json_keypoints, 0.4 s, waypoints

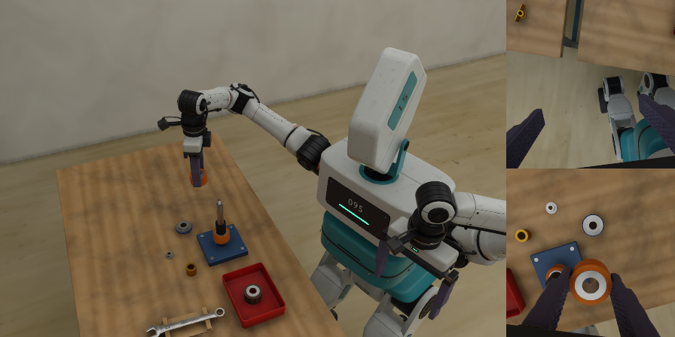R 353 -426 232, 0 -1 -100, -68 -73 1, 51. L 279 247 300, 0 0 -100, 0 -100 0, 128. Base. Camera 924 501 1129, -50 -59 -63, -76 65 0
{"right": {"points": [353.1, -425.3, 352.2, 377.3, -400.5, 231.9, 328.9, -452.3, 232.4]}, "left": {"points": [279.0, 246.8, 419.7, 279.0, 172.9, 299.5, 279.0, 320.9, 299.8]}, "base": [0.0, 0.0, 0.000]}

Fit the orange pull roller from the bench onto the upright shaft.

{"right": {"points": [351.9, -337.7, 366.3, 373.1, -315.1, 246.4, 330.9, -360.5, 246.3]}, "left": {"points": [279.0, 247.0, 419.6, 278.9, 173.0, 299.6, 278.9, 321.0, 299.6]}, "base": [-0.1, 0.0, 0.000]}
